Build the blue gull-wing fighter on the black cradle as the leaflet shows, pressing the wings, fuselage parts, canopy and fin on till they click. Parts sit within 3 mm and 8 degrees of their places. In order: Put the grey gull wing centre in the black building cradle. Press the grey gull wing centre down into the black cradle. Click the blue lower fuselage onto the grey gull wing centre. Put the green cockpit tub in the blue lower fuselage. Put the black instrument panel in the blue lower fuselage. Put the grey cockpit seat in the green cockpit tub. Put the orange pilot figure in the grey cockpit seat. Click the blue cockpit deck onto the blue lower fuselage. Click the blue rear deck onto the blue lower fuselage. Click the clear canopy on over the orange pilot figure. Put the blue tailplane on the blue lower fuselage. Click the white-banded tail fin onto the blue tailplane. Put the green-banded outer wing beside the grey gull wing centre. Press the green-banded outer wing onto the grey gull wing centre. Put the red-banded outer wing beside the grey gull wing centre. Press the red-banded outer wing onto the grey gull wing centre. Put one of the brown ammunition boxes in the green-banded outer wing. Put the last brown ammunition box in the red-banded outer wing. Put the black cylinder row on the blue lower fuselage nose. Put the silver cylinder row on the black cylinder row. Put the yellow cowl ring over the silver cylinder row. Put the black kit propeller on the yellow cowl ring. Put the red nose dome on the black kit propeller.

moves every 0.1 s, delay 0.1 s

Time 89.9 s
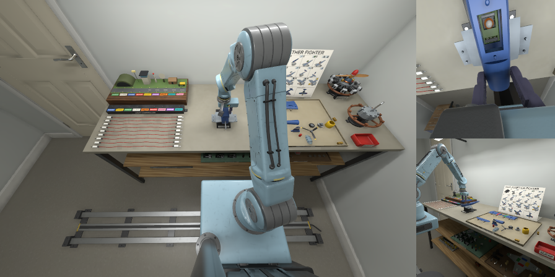C557 R527649388500600501600500500039e534540332

hold
R500504501
R500509501500500501500
R500512500
R501511500
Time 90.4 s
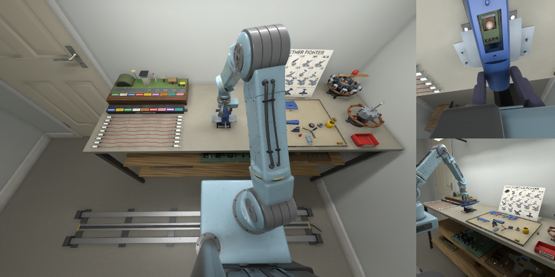C557 R527653388499600501600501500039e534542333

R500510500
R500511500
R499511500500500501500
R499513500500500502500
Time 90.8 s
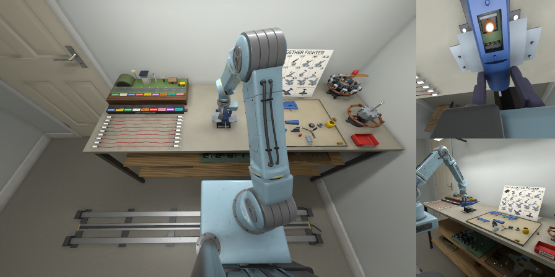C557 R527657388499600501600501500040e534544336

R499515500500500503500
R499518500500500504500
R499519500
hold
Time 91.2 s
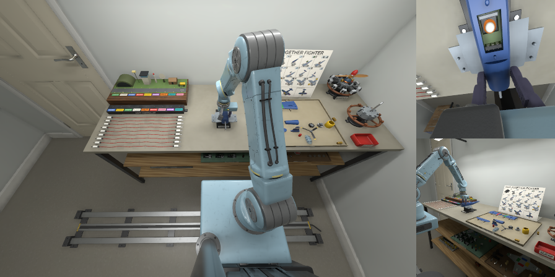C557 R527657389499600502600501500039e533544337

hold
R499513500499500503500
R500506500499500501500
R500502500
R500500500500500500500
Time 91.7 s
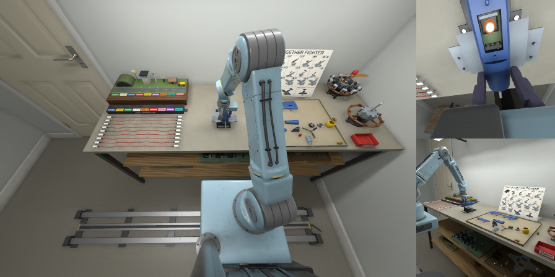C557 R527656388499600502600501500040e534544335

R500499500
hold
hold
R499499500
R499499500500500500510
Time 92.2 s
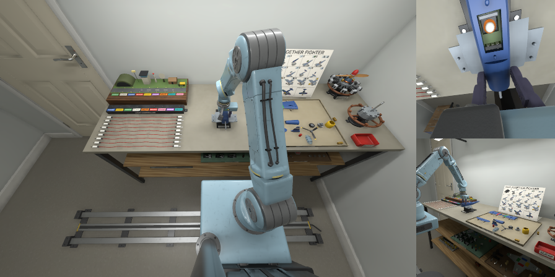C557 R527657388499600502600501500040e533544335

R498499500500500500508
hold
hold
R501501500
